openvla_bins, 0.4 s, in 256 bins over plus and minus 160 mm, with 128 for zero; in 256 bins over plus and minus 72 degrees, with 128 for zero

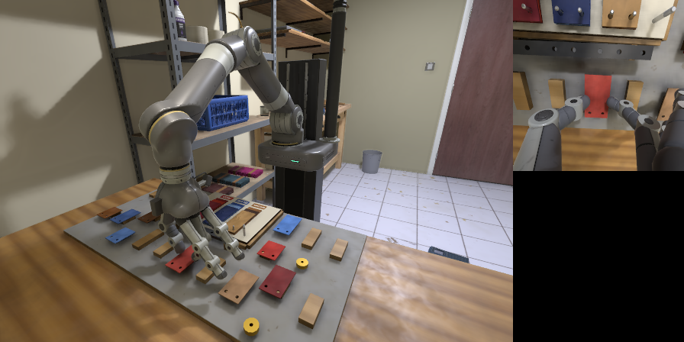R -159 179 562, 3 94 35, 85 16 -50, 29, tips 0 -27 176, 30 125 157, 0 25 178, -30 124 157. Base. Camera 408, -3 -94 -35

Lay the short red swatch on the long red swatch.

128 129 128 128 128 128 10 128 133 128 128 128 128 128 128 128 128 128 128 128 128 128
